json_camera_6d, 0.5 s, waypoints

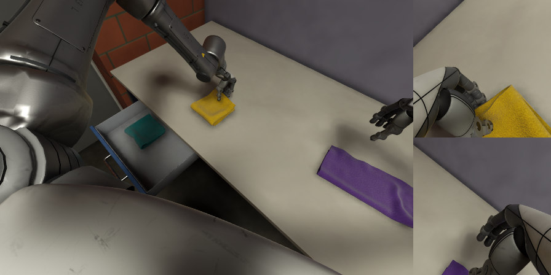R 494 -26 502, -8 47 88, 55 -71 43, 46, tips 14 20 134, 25 82 135, 6 82 135, -11 82 131. L 69 -182 776, -21 65 73, -75 37 -55, 16, tips 16 -35 134, 24 -68 135, 6 -67 135, -11 -67 131. Base. Head 22 58. Camera 1431, 0 -53 -85
{"right": {"position": [0.494, -0.026, 0.502], "rotation": [-0.829, -0.521, 0.202, 0.553, -0.714, 0.430], "gripper": 0.046, "thumb": [0.014, 0.020, 0.134], "index": [0.025, 0.082, 0.135], "middle": [0.006, 0.082, 0.135], "ring": [-0.011, 0.082, 0.131]}, "left": {"position": [0.069, -0.182, 0.776], "rotation": [0.628, 0.660, -0.412, -0.749, 0.368, -0.551], "gripper": 0.016, "thumb": [0.016, -0.035, 0.134], "index": [0.024, -0.068, 0.135], "middle": [0.006, -0.067, 0.135], "ring": [-0.011, -0.067, 0.131]}, "base": [0.000, 0.000, 0.000], "head": [0.384, 1.011]}

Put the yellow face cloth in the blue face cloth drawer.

{"right": {"position": [0.494, -0.026, 0.502], "rotation": [-0.830, -0.521, 0.202, 0.553, -0.714, 0.430], "gripper": 0.045, "thumb": [0.013, 0.021, 0.134], "index": [0.025, 0.082, 0.135], "middle": [0.006, 0.082, 0.135], "ring": [-0.011, 0.082, 0.131]}, "left": {"position": [0.073, -0.186, 0.778], "rotation": [0.628, 0.660, -0.412, -0.749, 0.369, -0.550], "gripper": 0.039, "thumb": [0.013, -0.021, 0.134], "index": [0.025, -0.080, 0.136], "middle": [0.007, -0.080, 0.135], "ring": [-0.011, -0.081, 0.132]}, "base": [0.000, 0.000, 0.000], "head": [0.383, 1.011]}
